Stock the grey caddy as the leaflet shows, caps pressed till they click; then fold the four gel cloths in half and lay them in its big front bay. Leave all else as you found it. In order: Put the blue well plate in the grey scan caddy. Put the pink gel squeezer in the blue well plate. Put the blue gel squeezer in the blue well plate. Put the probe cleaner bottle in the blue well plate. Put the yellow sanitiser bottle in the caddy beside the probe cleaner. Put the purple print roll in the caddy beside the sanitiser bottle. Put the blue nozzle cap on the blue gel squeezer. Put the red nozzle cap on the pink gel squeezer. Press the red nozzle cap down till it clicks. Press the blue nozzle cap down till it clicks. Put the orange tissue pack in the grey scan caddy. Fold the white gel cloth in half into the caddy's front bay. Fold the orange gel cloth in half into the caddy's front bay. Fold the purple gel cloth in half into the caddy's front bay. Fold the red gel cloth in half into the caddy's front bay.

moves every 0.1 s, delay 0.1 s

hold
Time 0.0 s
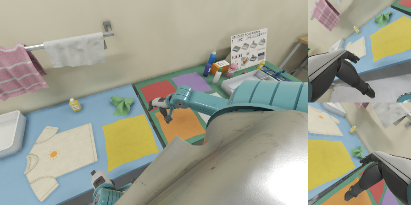C549 R504647357500600500426500568096t515488623i521606624m504606625e585589306 L453659281500600500573500432096t515512623i521394624m504394625e456615192 E452549

Le494500501
Le485500503
Le480499505
hold
hold
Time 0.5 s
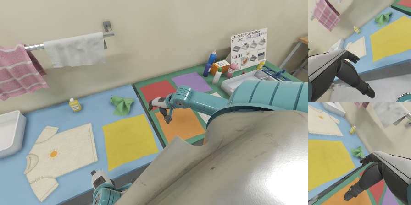C549 R504647357500600500426500568096t515488623i521606624m504606625e585589306 L453659281500600500573500432096t515512623i521394624m504394625e451614193 E452549

hold
B500499499
B498492490
B495480475
B492466460
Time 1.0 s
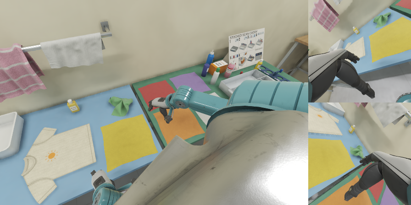C549 R505647357500600500426500568096t515488623i521606624m504606625e585589307 L453659281500600500573500432096t515512623i521394624m504394625e451614193 E452549

B489455447
B486448438
B485445433
B485445433
B486448436
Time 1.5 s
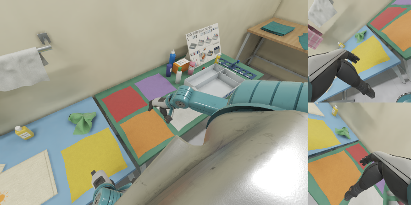C549 R504647356500600500426500568096t515488623i521606624m504606625e580589306 L453659281500600500573500432096t515512623i521394624m504394625e448614190 E452549

B487454444
B490463455
B494475469
B497488485
B499496497
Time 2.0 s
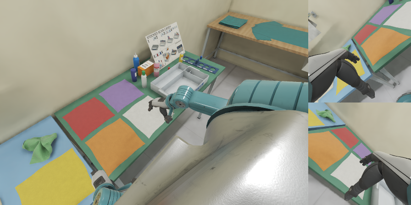C549 R504647356499600500426500568096t515488623i521606624m504606625e583589305 L452659281500600500574500432096t515512623i521394624m504394625e449614192 E452549

B500496501
B501490501
B501483500
B500476500
B500471500
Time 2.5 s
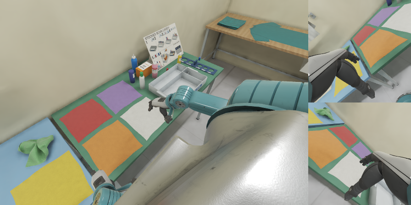C549 R504647357500600500426500568096t515488623i521606624m504606625e584589305 L453659281500600500573500432096t515512623i521394624m504394625e449614192 E452549

B500466500
B500461499
B500457499
B500453500
B500449500
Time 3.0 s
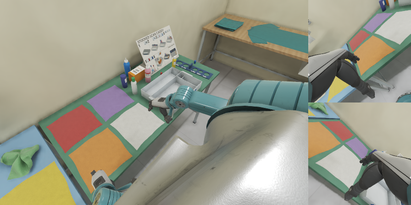C549 R504647357500600500426500568096t515488623i521606624m504606625e583589304 L453659281500600500573500432096t515512623i521394624m504394625e448614191 E452549

B500445500
B500442500
B500439500
B500436499
B499433499
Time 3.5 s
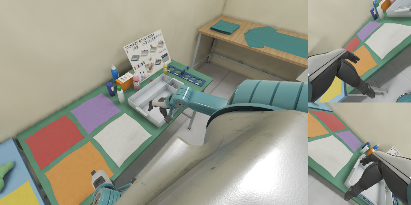C549 R504647357500600500426500568096t515488623i521606624m504606625e583589303 L453659281500600500573500432096t515512623i521394624m504394625e448614191 E452549

B500431500
B500430500
B500429500
B500428500
B500428500
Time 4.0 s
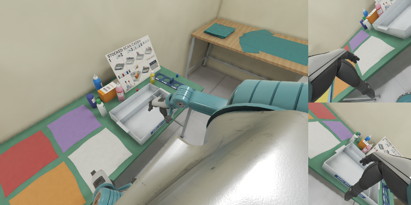C549 R504647357500600500426500568096t515488623i521606624m504606625e585589306 L453659281500600500573500432096t515512623i521394624m504394625e450614193 E452549

B500428499
B500429499
B500429500
B500431500
B500433500
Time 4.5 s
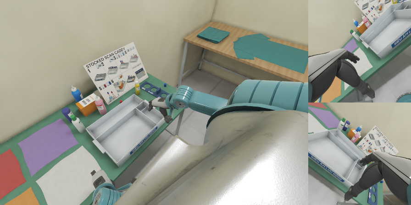C549 R504647357500600500426500568096t515488623i521606624m504606625e582589303 L453659281500600500573500432096t515512623i521394624m504394625e447614190 E452549

B500435500
B500437499
B500440499
B500444500
B500448500
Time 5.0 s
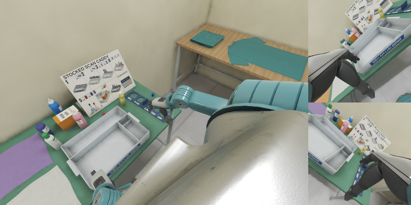C549 R504647356500600500426500568096t515488623i521606624m504606625e583589303 L453659281500600500573500432096t515512623i521394624m504394625e448614191 E452549

B500451500
B500455500
B500460500
B500465500
B500470500
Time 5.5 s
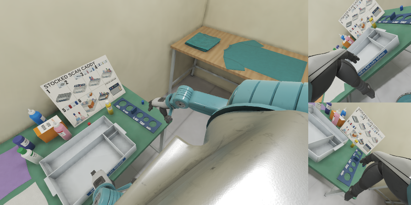C549 R504647356500600500426500568096t515488623i521606624m504606625e583589304 L453659281500600500574500432096t515512623i521394624m504394625e448614191 E452549

B500475500
B500481500
B500486500
B500491499
hold
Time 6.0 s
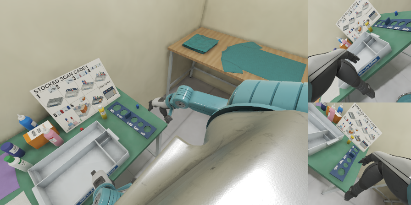C549 R504647356500600500426500568096t515488623i521606624m504606625e584589305 L453659281500600500574500432096t515512623i521394624m504394625e449614193 E452549

hold
hold
E508500
E530500
E563500
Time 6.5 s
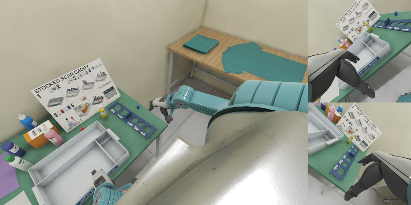C549 R506647356500600500428500569096t515488623i521606624m504606625e586589304 L454659282500600500572500431096t515512623i521394624m504394625e449614194 E453549

E595499
E618499
E625499
E617499
E593499
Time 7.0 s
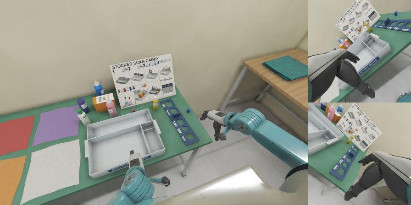C549 R571647333500600500474500597096t515488623i521606624m504606625e611589247 L486659297500600500525500403096t515512623i521394624m504394625e437614225 E485549

E558500
hold
hold
hold
hold
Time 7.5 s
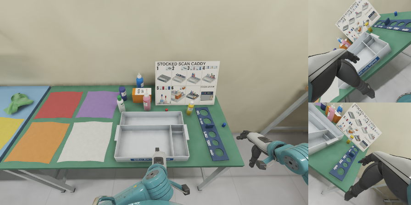C549 R595647310500600500501500600096t515488623i521606624m504606625e611589216 L504659297500600500499500400096t515512623i521394624m504394625e438614240 E500549

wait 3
B508500495
B522501485
B536502475
B548503469
B554503465
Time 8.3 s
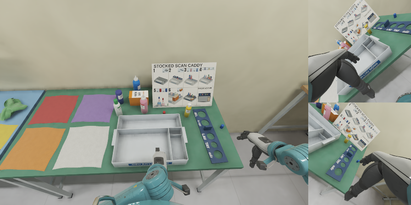C548 R595647311500600500501500600096t515488623i521606624m504606625e611589217 L504659298500600500499500400096t515512623i521394624m504394625e437614242 E500549

B554503464
B548503468
B537502475
B522501484
hold
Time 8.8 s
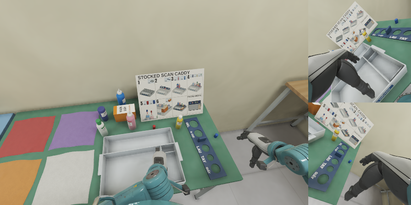C549 R595647310500600500501500600096t515488623i521606624m504606625e612589215 L504659297500600500499500400096t515512623i521394624m504394625e438614239 E500549

hold
hold
hold
hold
hold
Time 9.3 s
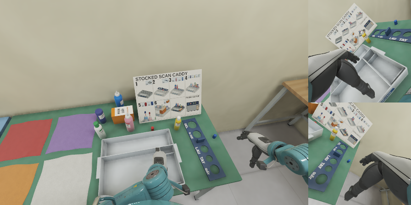C548 R595647310500600500501500600096t515488623i521606624m504606625e612589216 L504659298500600500499500400096t515512623i521394624m504394625e438614241 E500549

hold
hold
R500499500 L500499500
Re502503500 Le500506500
R500500500e503506500 L500500500e501510501
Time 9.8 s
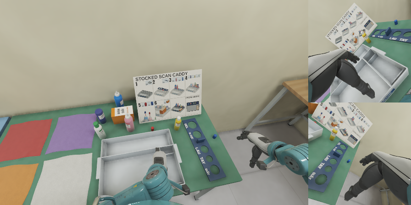C549 R595647310500600500501500600096t515488623i521606624m504606625e612589216 L504659297500600500499500400096t515512623i521394624m504394625e438614241 E500549

R500501500e503506500 L500501500e501510501
Le501505501
hold
hold
R496502504500499500500t500501500i500499500m500498500 L489498503501497498500
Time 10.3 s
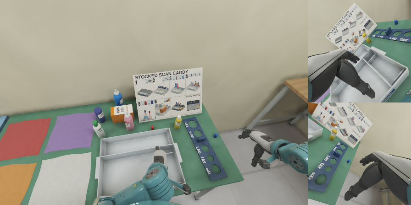C549 R595644310500600500501500600096t515488623i521606624m504606625e613588216 L504656297500600500499500400096t515512623i521394624m504394625e438614240 E500549

R491504509500498500500t500505501i500497501 L477496506502494496500
R487506515500497500500t500501500i500499500m500498500 L463494509504490493500t500495501i500503501m500502500
R484508519500497500500t500507501i500495501 L455492511505488492500t500498501i500502501
R483508520500496500500t500515503i500490503m500496501 L451491512505487491500t500494501i500505501m500504500e460494487
R482508520500496500500t500506500i500494500m500495500 L451491512504487491500t500499500i500502500e460492488
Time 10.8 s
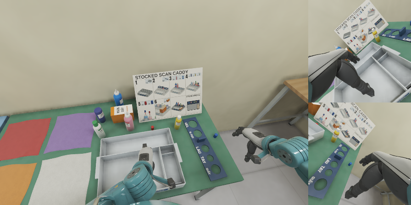C549 R590646316500600500497500600096t515492624i521602625m504604625e611592222 L491653301509599505512504401096t515509624i521396625m504395625e427614236 E500549

R482509520500496500500 L451492512504487491500e463490486
R483509520500496500500t500499499m500496500 L451492512505487491500t500501500i500497499m500502500e465488485
R483508519501496500500t500501500i500498500m500495500 L451491511505487491500i500497499e466486485
R483508519501496500500t500505500i500495500m500495500 L451491511505487491500t500498500i500496499m500502500e468485486
R483508519500497500500i500495500m500495500 L452492511505487492500t500497501i500495499m500501500e471484487
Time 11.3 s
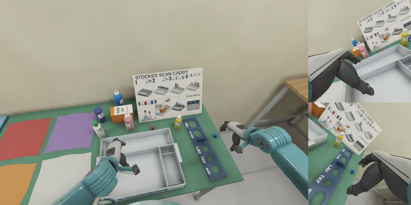C549 R581651326500600500489500599081t515500624i521595625m504597626e605598234 L465648308523596517536508407092t515508624i521402627m504399625e407608229 E500549

R483509520500497500500t500505500i500496500m500495500 L452492512505487492500t500491502i500499500m500503501e473483487
R483510520500496500500t500504500i500495500m500495500 L452492512505487491500t500499500i500501499m500502500e475482488
R483511519500496500500t500505500i500495500m500495500 L452492512505487491500t500499499m500503500e477482488
R484513517500496500500t500504500i500495500m500495500 L452492511505486491500i500502499e480483489
R486516516501496500500t500504500i500495500m500495500 L451492511505486491500t500496501i500502501m500502500
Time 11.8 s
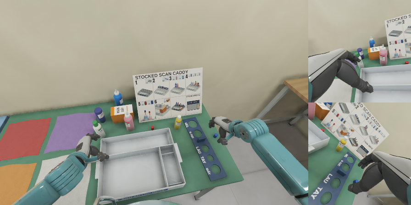C549 R572656337500600499483501599066t515507624i521587625m504589625e598602245 L440643315533589532558507419086t516503625i521402626m504402625e392599223 E500549

R489520513501497500500t500504500i500495500m500495500 L452492511505487491500t499499500i500502500
R491522510500497500500t500504500i500495500m500495500 L453492512505487492500t500496500i500503500
R493522507t500504500i500495500m500495500 L458493510504488493500t500489501i500507501m500504500
R495519505500498500500t500504500i500496500m500495500 L465494508503490494500t500500499i500501500m500502500e492491497
R497514503t500504500m500495500 L474496506502493496500t499500500i500501500
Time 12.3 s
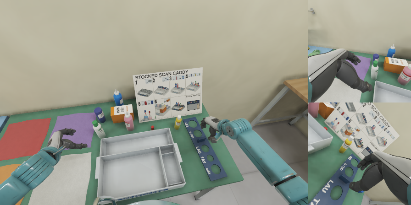C549 R566666343500600499477501597052t515513624i521579625m504581626e591604252 L416639322537580547577502436076t516497625i521407626m504405625e385591218 E500549

R498510501i500497500m500499500 L482497505502495497500t500506499i500498499
Rt500511499i500492499m500496499 L491498502
R500501500t500501500i500498500m500499500
Ri500502500 Lt500501500
hold
